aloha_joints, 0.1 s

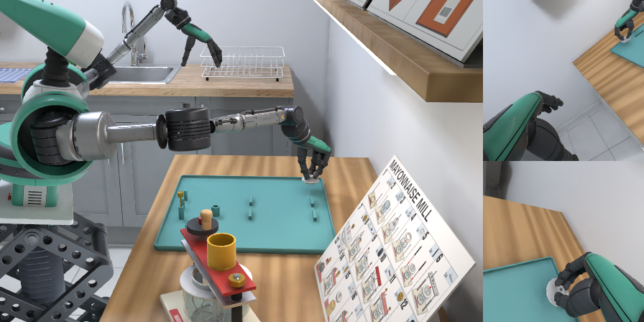R joints 107 24 -105 58 92 -46 17, 723 -113 59, 1 1 -100, 94 34 1, 8, tips 15 35 124, 24 57 126, 6 59 125, -10 41 57, -22 41 51. L joints 95 67 -43 86 86 -96 -3, 529 396 293, 0 1 -100, -94 34 1, 96, tips 15 12 123, 21 -106 124, 4 -106 125, -13 -107 122, -28 -104 102. Torso joints 204. Base. Camera 107 -1458 640, 27 90 -35, 96 -29 0
[1.659, 1.166, -0.742, 1.501, 1.499, -1.676, -0.056, 1.00, 0.015, 0.012, 0.123, 0.021, -0.106, 0.124, 0.004, -0.106, 0.125, -0.013, -0.107, 0.122, -0.028, -0.104, 0.102, 1.866, 0.426, -1.831, 1.018, 1.602, -0.812, 0.301, 0.08, 0.015, 0.035, 0.124, 0.024, 0.057, 0.126, 0.006, 0.059, 0.125, -0.010, 0.041, 0.057, -0.022, 0.041, 0.051, 0.204, 0.000, 0.000, 0.000]

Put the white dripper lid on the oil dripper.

[1.660, 1.166, -0.742, 1.500, 1.499, -1.676, -0.057, 1.00, 0.015, 0.012, 0.123, 0.021, -0.106, 0.124, 0.004, -0.106, 0.125, -0.013, -0.107, 0.122, -0.028, -0.104, 0.102, 1.932, 0.618, -1.848, 1.249, 1.574, -0.830, 0.342, 0.00, 0.016, 0.044, 0.121, 0.023, 0.052, 0.124, 0.006, 0.055, 0.124, -0.010, 0.043, 0.056, -0.021, 0.041, 0.051, 0.204, 0.000, 0.000, 0.000]
